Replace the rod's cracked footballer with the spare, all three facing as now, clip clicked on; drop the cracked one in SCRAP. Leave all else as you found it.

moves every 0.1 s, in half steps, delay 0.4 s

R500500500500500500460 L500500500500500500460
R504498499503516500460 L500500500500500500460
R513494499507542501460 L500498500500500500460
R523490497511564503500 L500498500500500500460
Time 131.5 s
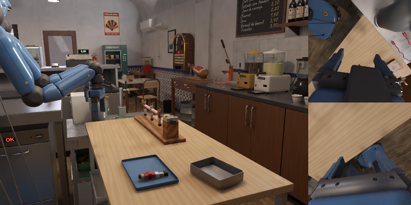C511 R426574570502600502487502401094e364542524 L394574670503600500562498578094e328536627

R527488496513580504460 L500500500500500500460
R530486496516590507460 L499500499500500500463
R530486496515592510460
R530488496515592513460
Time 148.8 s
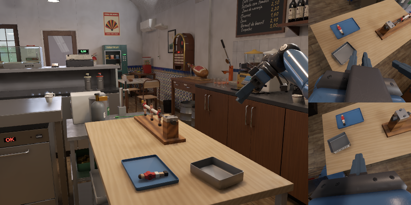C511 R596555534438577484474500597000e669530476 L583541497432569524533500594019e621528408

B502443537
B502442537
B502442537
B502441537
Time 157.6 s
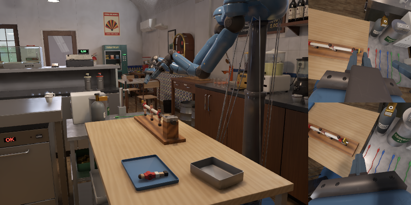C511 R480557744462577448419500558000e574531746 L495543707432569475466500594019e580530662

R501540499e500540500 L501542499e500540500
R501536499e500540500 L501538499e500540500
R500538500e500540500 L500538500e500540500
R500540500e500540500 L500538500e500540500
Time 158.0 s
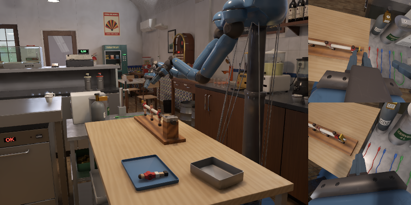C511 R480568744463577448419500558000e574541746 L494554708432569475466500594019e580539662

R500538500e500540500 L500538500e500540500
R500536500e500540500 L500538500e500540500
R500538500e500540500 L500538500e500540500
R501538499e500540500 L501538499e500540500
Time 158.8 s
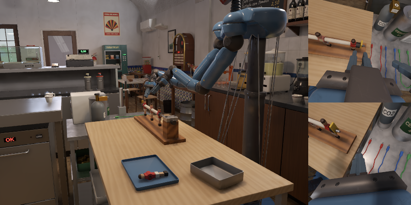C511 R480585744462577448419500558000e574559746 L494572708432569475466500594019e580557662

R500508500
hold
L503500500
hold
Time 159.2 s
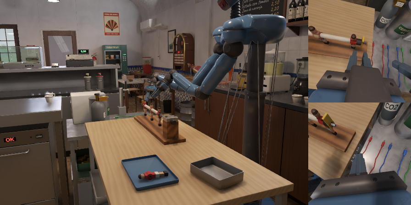C511 R480592744462577448419500558000e574567746 L494579708432569475466500594019e580566663

hold
hold
hold
hold
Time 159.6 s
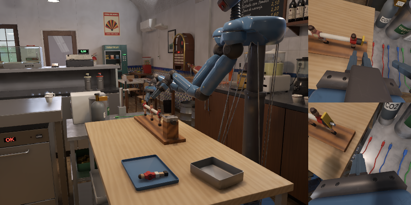C511 R480592744462577448419500558000e574567746 L494579708432569475466500594019e580566663

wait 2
R499506479493498504500
R496514459484494510500
R493520442477492514500
R492522432473490515500
R493524428472490517500
R492522429472492517500 L496498499
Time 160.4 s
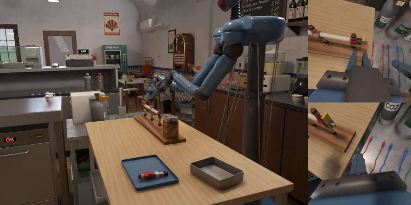C511 R480594741462574444418500557000e575568745 L494579708432569475466500594019e580566663

R492522429472492517500 L480496497
R493524433472492517500 L462494496499500501500
R495530446477494514500 L456502493
R496534465486496511500 L456512490
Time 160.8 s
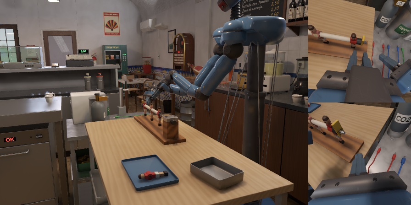C511 R478599726458556428414501551000e578571741 L494579708432569475466500594019e579566663

R499536482 L465522490
R501536493499498501500 L470524490
R501528499 L475524491
R501520501 L479520493
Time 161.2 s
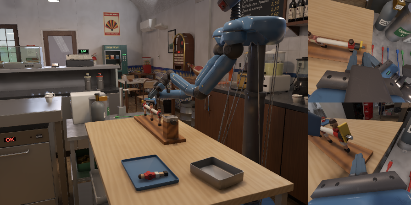C511 R477605713457536417411500546000e577571739 L486579706432569475465500594019e575563663

R503520500 L487512496
L493506499
hold
hold
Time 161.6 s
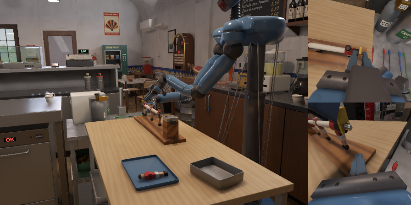C511 R476610711457533416411499545000e575569740 L480584704432569475465500594019e572562662

R503520500
hold
L496502501
L494502503
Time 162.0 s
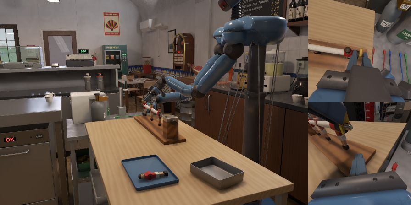C511 R476610711457532416411499545000e575569740 L479585704432569475466500594019e572562662

hold
hold
hold
L497502500500500500481
hold
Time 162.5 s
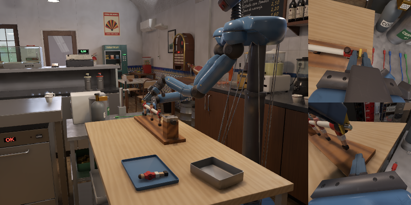C511 R476610711457532416411499545000e575569740 L479585704432569475466500594019e572562662

hold
hold
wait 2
L497498500
L497490500
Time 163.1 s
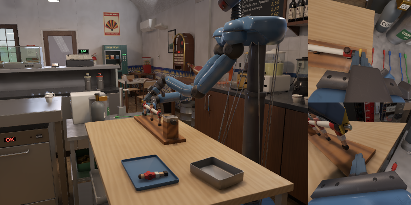C511 R476610711457532416411499545000e575569740 L479585704432569475466500594007e572562662

L497480500500500500500
L497474500
L497474500
L496470501
L496476501
L496488501
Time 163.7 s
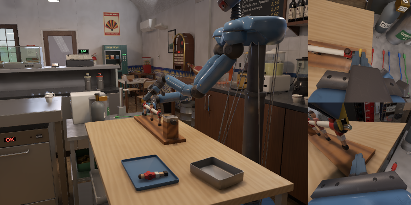C511 R476610711457532416411499545000e575569740 L479581704432569475466500594007e572561662

hold
hold
hold
hold
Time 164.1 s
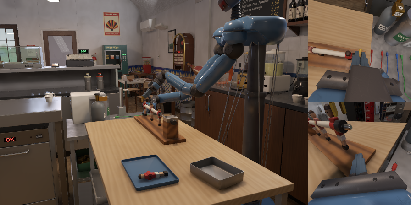C511 R476610711457532416411499545000e575569740 L479576704432569475466500594007e571560663

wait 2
R503496500503500494540 L521498510500508500500
R503472500504500496540 L548498520500516497500
R500448500506500500540 L568508517500522497500
R503444497508496503540 L578522505501528499500
R506454497517490506540 L574542484501530499500
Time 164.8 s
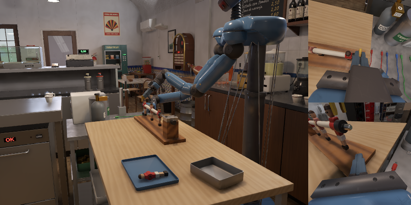C511 R477610711457533416411500545000e575570739 L480576705431569477468500595007e572562663

R503462500524488510500 L561560468500528500500
R500466500527484510500 L544572459500526500500
R501468499528482509500 L537576455500526500500
R501466499527480510500 L536574456500524500500
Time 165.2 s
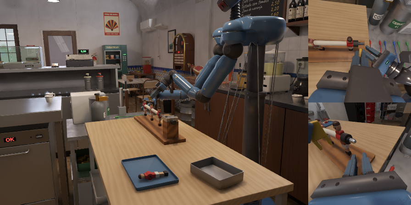C511 R477599711460539417409495542033e577571738 L496581706429570492488500599007e584572654

R503464500527480510500 L534566461500522503500
R506464500527480510500 L528550469500516503500
R506464500525478509500 L520536478501512501500
R503466500525476509500 L509520489500506500500
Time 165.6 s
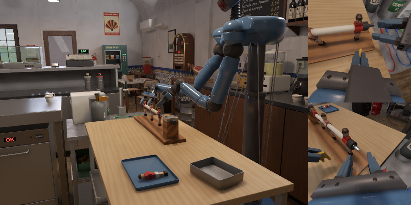C511 R477592711467553422406480527044e574569738 L505597696429570506508500600007e598582636

R501466501525476509500 L501506496
R501468501524478507500
R504472499520478506500
R504482496516480504500
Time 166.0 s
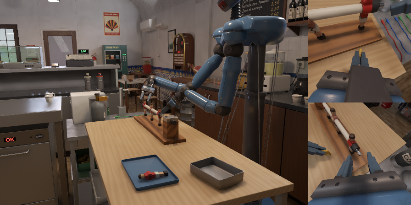C511 R478584711475566429405469506044e569565737 L510605691428569513517500598007e605584627

R504492496514484503500
R504498493514486503500
R504502490513486504500
R504506490511486503500
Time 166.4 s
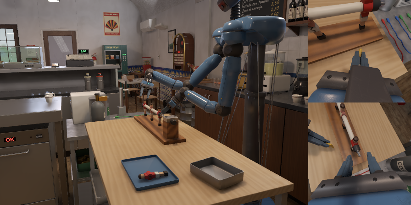C511 R479578711482575437407465485044e563561736 L510606691429569512517500599007e605584627

R504508490510488501500
hold
hold
R501500501500500500500
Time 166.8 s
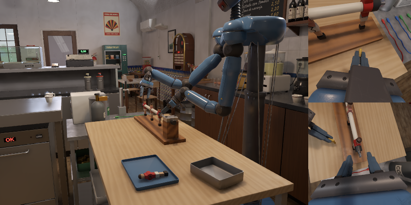C511 R480579709487581443411465471044e561559733 L510606691429569512517500599007e605584627

hold
R500500500
hold
hold
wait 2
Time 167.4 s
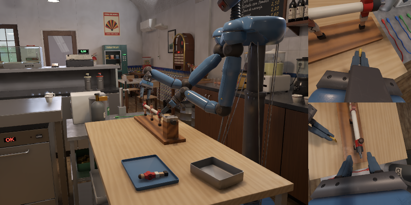C511 R480579708488582444412466468044e561559733 L510606691429569512517500599007e605584627

hold
L503498500
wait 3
R497516489 L501512499
R496532476 L501522499
R496538473 L501524499
R496536473 L501522499
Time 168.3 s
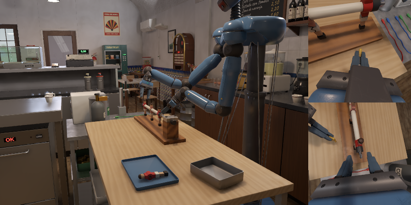C511 R480579708488582444412466468044e561559733 L510605691429569512517500599007e605584627

R497534477 L500512500
R496526482 L500504500
R497514491
R499504499
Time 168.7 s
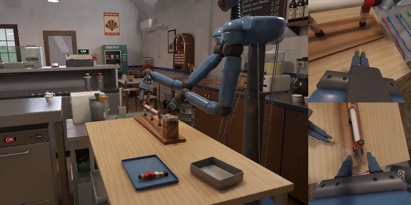C511 R479586704488582444412466468044e562560730 L510610691429569512517500599007e606584626

hold
hold
R500498500500498500460 L500502500500500500537
R500498500500498500460
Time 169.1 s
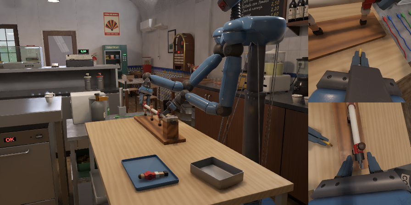C511 R478591701488582444412466468044e563561729 L510611691428568513517500599007e606584626

R500500500500500500460
hold
R500500500500500500460
hold
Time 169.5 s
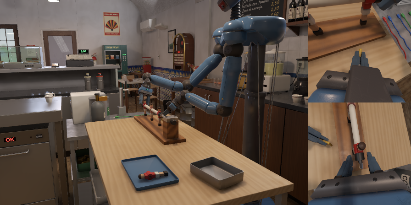C511 R478591701489582444412466467044e563561729 L510611691428568513517500599007e606584626

hold
hold
R500498503
R493498518
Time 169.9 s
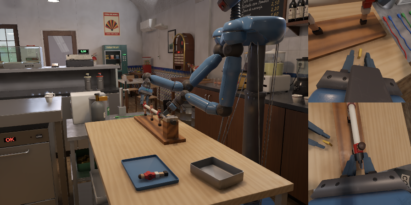C511 R478591701489582444412466467025e563561729 L510611691428568512517500599044e606584626

R487500538
R480500554
R478500561500502500500
R486500554501510496500
R497504540503520492500
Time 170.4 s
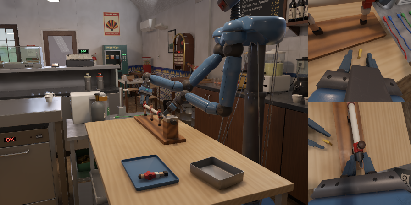C511 R477591703489582444412466467025e561559731 L510611691428568512517500599044e606584626

R514508528501526490500
R530514521500528489500
R544520519500530489500
R552522519500532489500
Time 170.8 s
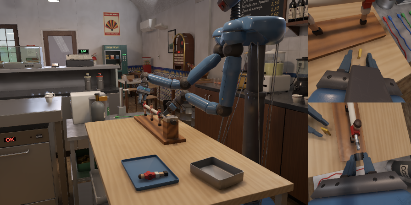C511 R473591715488583445409468472025e559556736 L510611691428569512517500599044e606584626

R556524517499532487500
R556524517499532487500 L504496499
R556524517499534487500 L521478496
R556524515500534489500 L537460495
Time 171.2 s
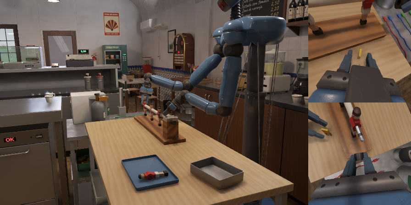C511 R481595720483584449403476493025e569566736 L510611691428568513517500599044e606584626

R558524516500532489500 L533450496500496497500
R556524517497534489500 L514446500500490497500
R556524517496534490500 L479444510500478497500
R555526519496534490500 L450444518500468497500
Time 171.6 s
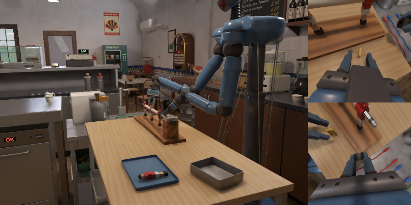C511 R493600724478586453403485519025e583574735 L513608690428568513517500599044e608585624

R551526517496532490500 L433442524499464499500
R548524514497530491500 L429440522499464499500
R541518513497524494500 L432440522500464500500
R530510507499518496500 L438444519499466501500
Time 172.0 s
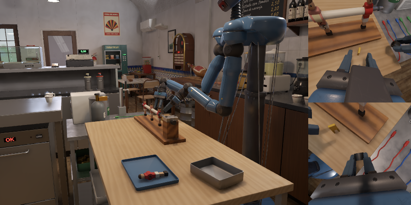C511 R506605728473587458411493544025e597580733 L513596691429570504505499600044e601583634

R514504503 L450456515499472501500
R504502501 L463468511501480501500
R500502500500500500500 L480484506
hold
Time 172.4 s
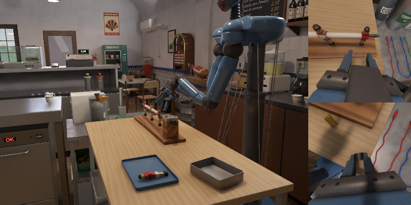C511 R516610731469587462422499562025e607583731 L498583696431570484477500597044e584573652

R501498499
hold
L501498501499500501500
hold
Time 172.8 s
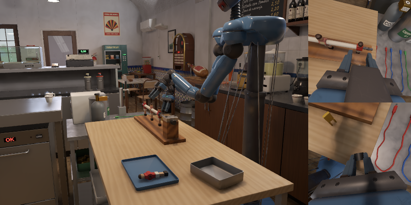C511 R517611732469588463423500564025e608583730 L491577698433570476466500594044e579568658

L500500500
hold
hold
R501510499 L486514494
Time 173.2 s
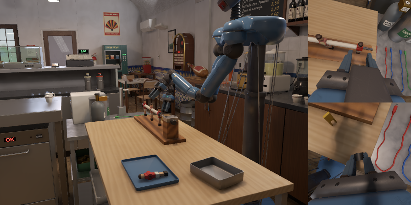C511 R517611732469588463423500564025e608583730 L491577698432569475466500594044e579568658

R500522500 L473528490
R500526500 L469534488501500499500
R500522500 L469532488
R500512500 L473526490
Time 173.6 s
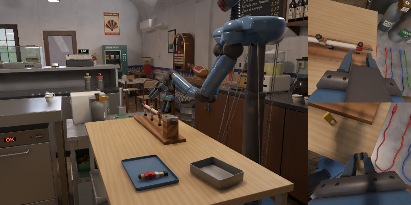C511 R517611732469587463423500564025e608583730 L491577698432569475466500594044e579568657

L479520493
L489512494
hold
hold
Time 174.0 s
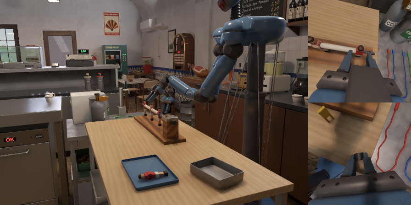C511 R517616732469588463423500564025e609584730 L484585696433570476466500594044e577568656

L501498501
hold
hold
R501500499499500499517 L500500500500500500460
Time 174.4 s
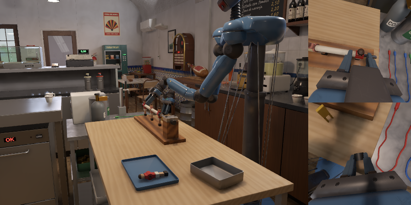C511 R517616732469588463423500564025e609584730 L482587695433570476466500594044e576568655

L500500500500500500460
L500498500500500500460
hold
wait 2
L500500500500500500460
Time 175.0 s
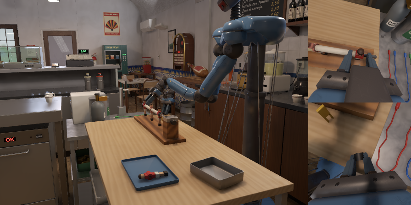C511 R517616731469587462423501564025e609584730 L482587695433570476466500594044e576568655

L500500500500500500472
hold
hold
R503488506
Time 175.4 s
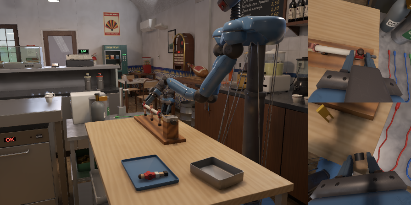C511 R517616731469587462423501564042e609584730 L482587695433570476466500594026e576568655

R510470513
R514454523 L497500508
R514450534 L491500525
R502458551 L484500544
R487476569500500500500 L478500558
